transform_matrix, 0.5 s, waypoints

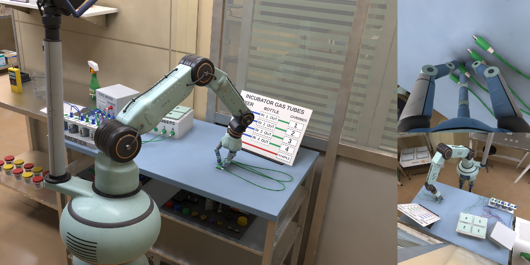R 517 -191 18, 0 27 -96, 0 -96 -27, 14, tips 0 -18 147, 10 6 147, -12 7 147. Base. Camera -1013 -704 897, 84 35 -42, 41 -91 5
matrix: 1.000 -0.003 -0.001 0.517 -0.003 -0.964 0.267 -0.191 -0.002 -0.267 -0.964 0.018; gripper: 0.014; thumb: 0.000 -0.018 0.147; index: 0.010 0.006 0.147; middle: -0.012 0.007 0.147
base: 0.000 0.000 0.000

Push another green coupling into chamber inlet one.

matrix: 1.000 -0.014 -0.001 0.517 -0.013 -0.966 0.260 -0.191 -0.005 -0.260 -0.966 0.043; gripper: 0.000; thumb: 0.000 -0.011 0.143; index: -0.001 0.000 0.140; middle: 0.001 0.000 0.140
